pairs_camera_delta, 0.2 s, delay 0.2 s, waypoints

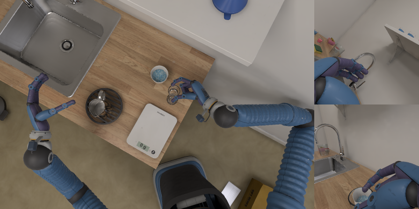R 73 -50 901, -78 2 62, -6 -100 -4, 33, tips 15 8 145, 15 75 142, 6 37 67, -9 36 58. L -339 -50 724, 64 -76 8, 77 64 -7, 116, tips 15 27 139, 23 -111 142, 6 -111 142, -11 -111 137. Camera 1039, 0 -14 -99

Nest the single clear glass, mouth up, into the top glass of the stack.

R: position x=+0 y=+20 z=+4 rotation rx=-0.6 ry=-0.1 rz=-1.2 grip=-15 thumb thumb_x=+0 thumb_y=+10 thumb_z=+1 index index_x=+1 index_y=-13 index_z=-3 middle middle_x=+0 middle_y=+0 middle_z=+0 ring ring_x=+0 ring_y=-1 ring_z=+0 | L: position x=+0 y=-1 z=+0
